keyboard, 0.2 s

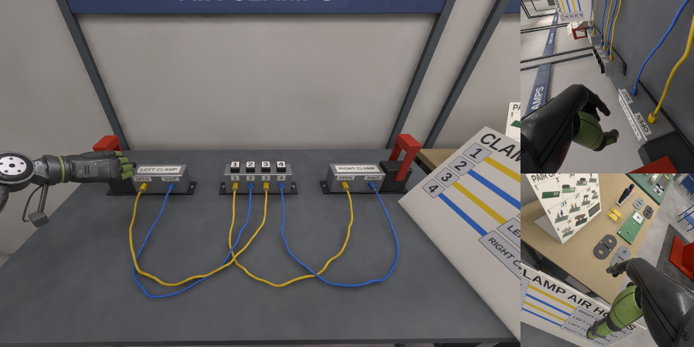R 641 170 336, -22 97 8, 97 21 12, 96, tips 15 -12 123, 24 104 125, 6 106 126, -10 41 66, -22 39 60. L -379 377 506, -2 52 85, -100 0 -2, 15, tips 15 -25 124, 15 -68 125, 7 -43 74, -10 -40 66, -21 -39 59. Base. Head 0 37. Camera 532, 0 61 79, 100 0 0

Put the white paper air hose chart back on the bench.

R> f8 w1 x22 thumb 0 18 2 index 0 -14 2 middle 0 -12 0 L> a2 r3 s22 k2 q7 l1
